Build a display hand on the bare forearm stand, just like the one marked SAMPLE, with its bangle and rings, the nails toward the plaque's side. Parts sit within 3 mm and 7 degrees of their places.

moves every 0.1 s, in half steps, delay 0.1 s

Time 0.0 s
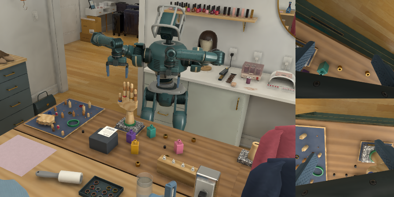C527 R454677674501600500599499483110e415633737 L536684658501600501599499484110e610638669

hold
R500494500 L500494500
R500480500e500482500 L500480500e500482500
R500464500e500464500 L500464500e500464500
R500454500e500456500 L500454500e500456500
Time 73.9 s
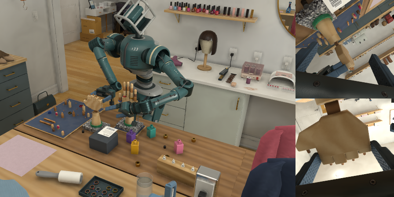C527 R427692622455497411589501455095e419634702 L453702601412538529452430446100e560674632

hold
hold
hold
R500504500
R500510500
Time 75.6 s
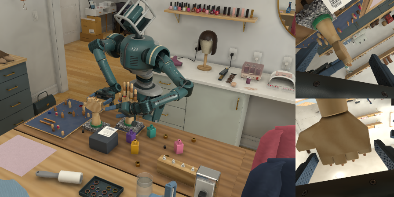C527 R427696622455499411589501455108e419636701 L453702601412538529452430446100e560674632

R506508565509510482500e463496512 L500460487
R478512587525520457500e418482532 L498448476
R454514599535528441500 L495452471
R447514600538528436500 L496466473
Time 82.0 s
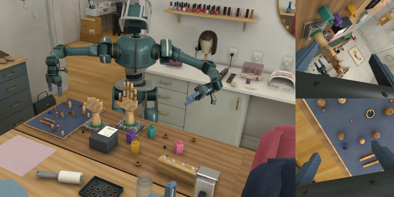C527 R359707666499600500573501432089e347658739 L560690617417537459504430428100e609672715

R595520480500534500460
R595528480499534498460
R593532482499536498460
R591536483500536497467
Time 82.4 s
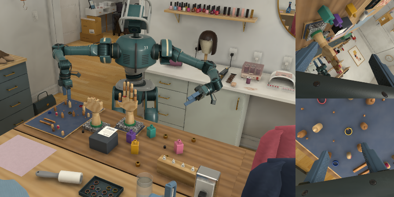C527 R379712661499600500553501415053e347654729 L560690617417537459504430428100e609672715

R591542483500534497500
R586546482499534498500e519476428
R568546486500530500500
R545540489500524500500
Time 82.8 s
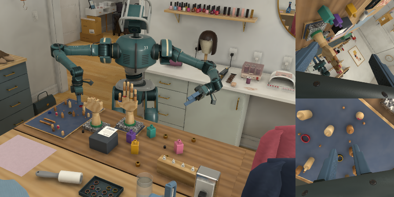C527 R395720658499600500533501405029e350650717 L561690617417538459504430428100e609672715

R522526495499514498500
hold
hold
R500498500
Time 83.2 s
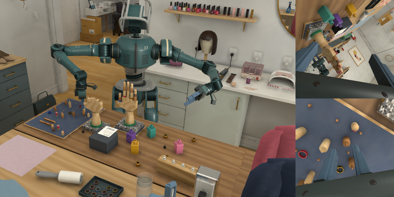C527 R399725657500600500524500403029e352649710 L560690618417537459504430428100e609672715

hold
hold
R502524496
R502546493
R501550494
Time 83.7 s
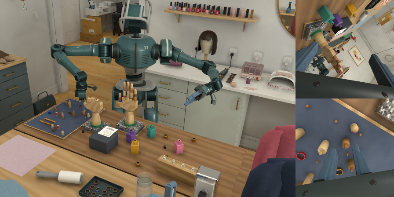C527 R400728656500600500524500403029e352649709 L561690618417537459504430428100e609672715

R500542497
R500530500499500498500
R500520500
R500512500e499512498
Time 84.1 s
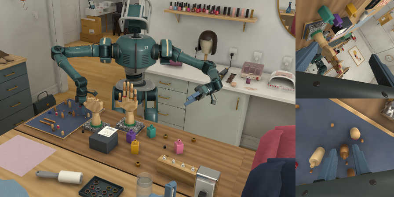C527 R400737656500600500524500403029e353651706 L561690617417537459504430428100e609672715

hold
hold
hold
R500498500500500500471
hold
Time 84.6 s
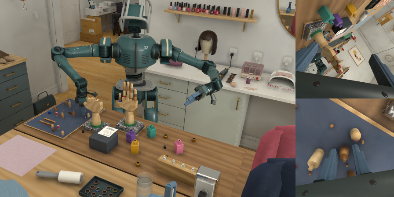C527 R400737656500600500524500403029e353652706 L561690617417537459504430428100e609671715

hold
hold
hold
hold
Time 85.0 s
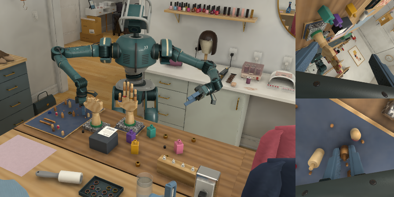C527 R400737656500600500524500403016e353652706 L561690617417537459504430428100e609671715

R500496500
R500474497500504500500
R502450493500510500500
R507428484500522500500
R515414470500532500500
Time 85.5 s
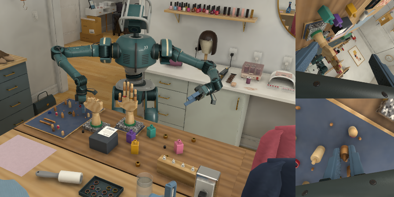C527 R400732655500600500521500402016e353651707 L560690617417537459504430428100e609671715

R520412458503538500500
R522414454503538500500e521466462
R524416450500538500500e524460463
R524418447498538501500
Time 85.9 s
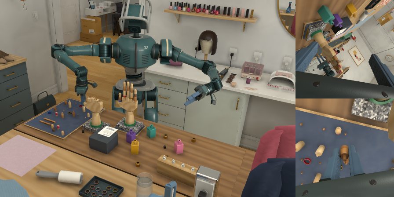C527 R404713647500600500494500400016e355646702 L561690617417537459504430428100e609671715

R526420446500538500500
R527426445500536500500
R524444447500532500500
R520464455500526500500
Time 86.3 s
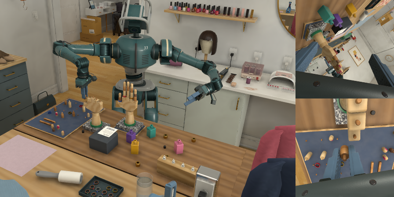C527 R410694633500600500463500407016e364637691 L561690617417537459504430428100e609672715

R513482474500514500500
hold
hold
hold
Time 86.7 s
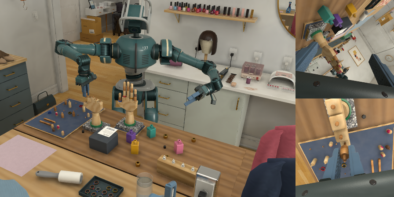C527 R412690629500600500455500411016e367636688 L561690617417537459504430428100e609672715

hold
hold
R496506501
R494512502
R497514503
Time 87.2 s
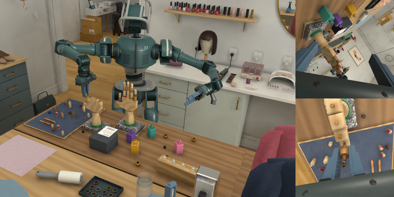C527 R411692629500600500455500411016e366636689 L561690617417537459504430428100e609672715

R498514501
R500518500
R500522500
R500524500
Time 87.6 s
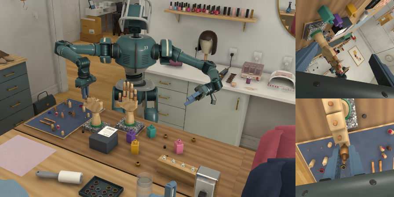C527 R411695629500600500455500411016e366638688 L561690617417537459504430428100e609672715

R500522500
R500518500
R500516500
R500510500
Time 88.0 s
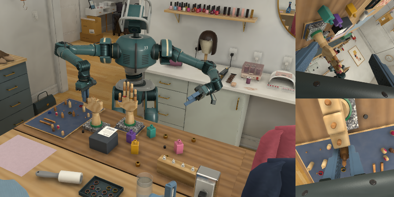C527 R411700629500600500455500411016e366639688 L561690617417537459504430428100e609672715

hold
hold
R502504499500500500518
hold
hold
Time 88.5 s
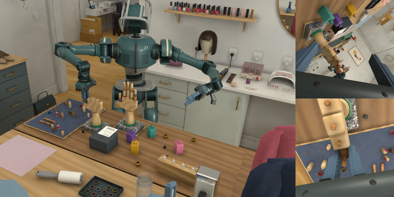C527 R411700629500600500455500411024e366639688 L561690617417537459504430428100e609672715

R500498500
R500494500
R500472500
R494452502e499478508
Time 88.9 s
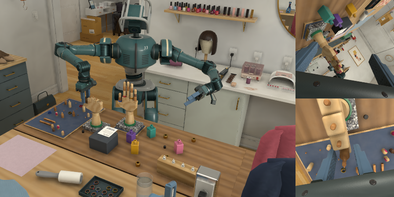C527 R411699629500600500455500411034e366639688 L561690617417537459504430428100e609672715

R467454514500494500500
R439472526500486500500
R420502534500482500500
R411524536500482500500
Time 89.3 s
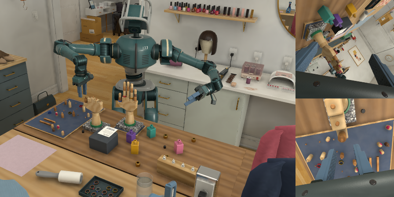C527 R402691633500600500461500408034e359639697 L561690617417537459504430428100e609672715

R411536536500482500500
R411540536501482502500
R414544536501482502500
R414546536500482500500
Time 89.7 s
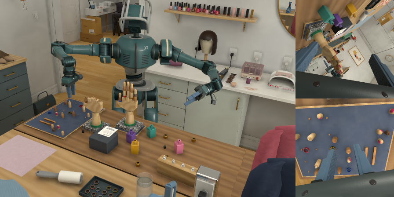C527 R383699641500600500474500403034e351646711 L561690617417537459504430428100e609672715

R415546535500482500500
R415548535501482502500
R417550534501480502500
R417552534498480501500
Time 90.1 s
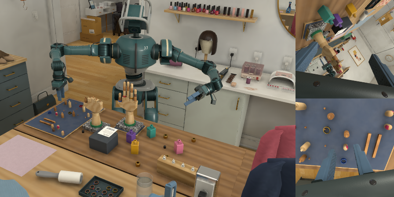C527 R364710650500600500488500401034e348652724 L561690617417537459504430428100e609672715

R418554532498482501500
R423554532500482500500
R438552525501484502500
R457546517501488502500
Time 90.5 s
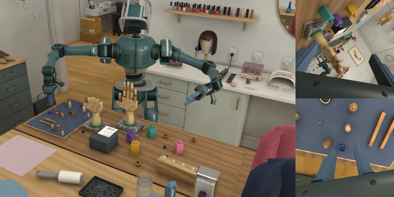C527 R347721657500600500502500400034e347655731 L560690617417537459504430428100e609672715

R478526508
hold
hold
hold
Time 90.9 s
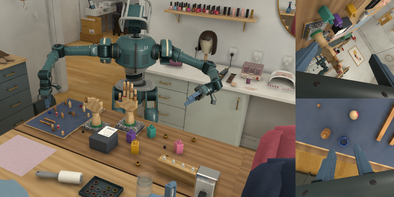C527 R343726659500600500506500400034e347655731 L561690617417537459504430428100e609672715

R500524503
R500546503499500498500
R500552503
R501542502
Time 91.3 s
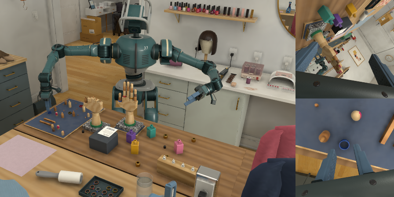C527 R343734659500600500506500400034e347655730 L560690617417537459504430428100e609672715

R501532502
R500522500
hold
R500504500
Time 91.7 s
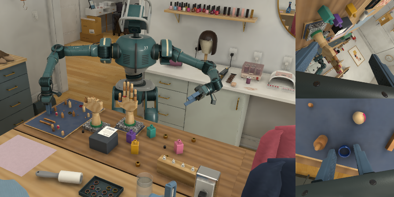C527 R343739659500600500506500400034e347655729 L561690617417537459504430428100e609672715

hold
hold
R500500500500500500466
hold
hold
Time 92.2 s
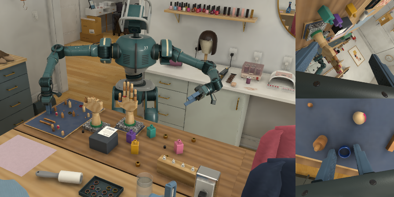C527 R343739659500600500506500400031e347655728 L561690617417537459504430428100e609672715

hold
R502496499
R504476499500502500500
R510452497500504500500
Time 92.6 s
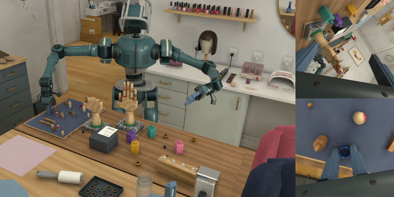C527 R343738659500600500506500400021e347655729 L560690617417537459504430428100e609672715

R531436488500510500500
R555428476500516500500
R570430469500518500500
R575434468502518499500
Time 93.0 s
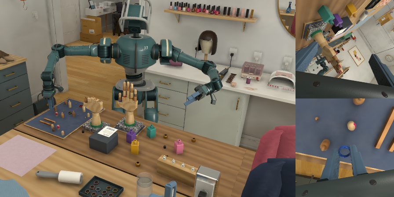C527 R350726656500600499499499400021e347655730 L560690618417537459504430428100e609672715

R577438468502518499500
R580440466500518500500e509476454 Le500500500
R583442466500516500500
R582440465500516500500
